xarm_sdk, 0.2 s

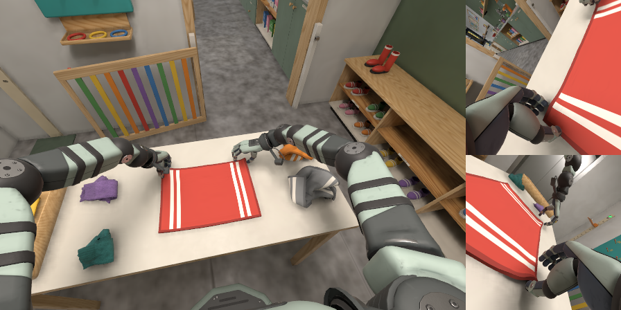R 607 -135 30, 7 26 -96, 23 94 26, 40, tips 12 13 105, 17 66 105, 4 65 105, -11 66 102. L 609 164 30, -11 4 -99, -94 33 12, 41, tips 13 -12 104, 18 -66 105, 3 -66 106, -10 -66 103. Base. Head -10 52. Camera 130 -13 695, 60 -11 -79, -17 -99 0
right.set_servo_cartesian([607.3, -134.8, 29.8, 164.6, 0.2, 166.1])
right.set_gripper_position(421)
right.move_thumb(12.4, 13.0, 104.7)
right.move_index(17.3, 65.7, 105.3)
right.move_middle(3.7, 65.2, 105.1)
right.move_ring(-10.6, 66.2, 101.9)
left.set_servo_cartesian([609.2, 164.4, 30.2, 173.2, 0.2, -109.7])
left.set_gripper_position(428)
left.move_thumb(12.7, -12.5, 104.5)
left.move_index(17.8, -65.7, 104.9)
left.move_middle(3.2, -65.6, 105.5)
left.move_ring(-10.3, -65.9, 102.5)
base.move(0.0, 0.0, 0.0)
head.move(-9.9, 52.0)

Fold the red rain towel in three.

right.set_servo_cartesian([608.9, -140.8, 30.3, 167.2, 0.2, 166.1])
right.set_gripper_position(418)
right.move_thumb(12.4, 12.8, 104.7)
right.move_index(17.3, 65.5, 105.4)
right.move_middle(4.0, 65.4, 105.0)
right.move_ring(-10.6, 66.3, 101.8)
left.set_servo_cartesian([613.5, 168.6, 30.8, 174.7, 0.0, -109.7])
left.set_gripper_position(424)
left.move_thumb(12.8, -12.7, 104.1)
left.move_index(17.3, -65.5, 105.6)
left.move_middle(3.1, -66.0, 105.2)
left.move_ring(-10.3, -66.2, 102.5)
head.move(-9.8, 52.1)
